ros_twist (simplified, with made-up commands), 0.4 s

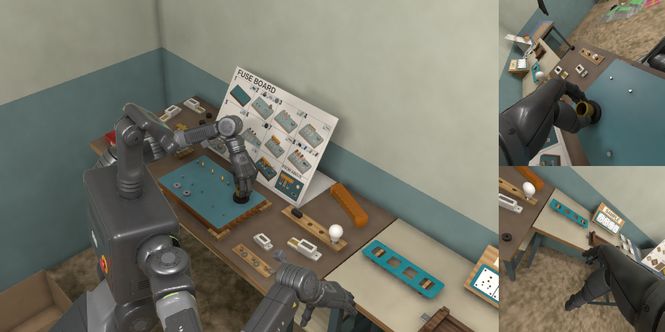R 361 -408 173, 0 0 -100, 100 1 0, 96, tips 15 -12 123, 21 106 124, 4 106 125, -13 107 122, -28 104 102. L 438 196 79, 0 0 -100, -1 100 0, 25, tips 14 -26 124, 24 -65 125, 6 -67 125, -10 -43 56, -22 -42 51. Base. Camera -190 -1042 1272, 37 69 -62, 89 -46 1

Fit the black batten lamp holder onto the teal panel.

right_twist: {linear: {x: 0.000, y: 0.000, z: 0.000}, angular: {x: 0.00, y: 0.00, z: 0.00}}
right_gripper: {position: 0.096}
right_thumb: {thumb_x: 0.000, thumb_y: 0.000, thumb_z: 0.000}
right_index: {index_x: 0.000, index_y: 0.000, index_z: 0.000}
right_middle: {middle_x: 0.000, middle_y: 0.000, middle_z: 0.000}
right_ring: {ring_x: 0.000, ring_y: 0.000, ring_z: 0.000}
right_little: {little_x: 0.000, little_y: 0.000, little_z: 0.000}
left_twist: {linear: {x: 0.001, y: 0.000, z: 0.002}, angular: {x: 0.00, y: 0.01, z: 0.01}}
left_gripper: {position: 0.030}
left_thumb: {thumb_x: -0.006, thumb_y: 0.063, thumb_z: 0.019}
left_index: {index_x: 0.005, index_y: -0.032, index_z: 0.008}
left_middle: {middle_x: 0.001, middle_y: -0.031, middle_z: 0.010}
left_ring: {ring_x: 0.000, ring_y: 0.000, ring_z: 0.000}
left_little: {little_x: 0.000, little_y: 0.000, little_z: 0.000}
cmd_vel: {linear: {x: 0.000, y: 0.000}, angular: {z: 0.000}}
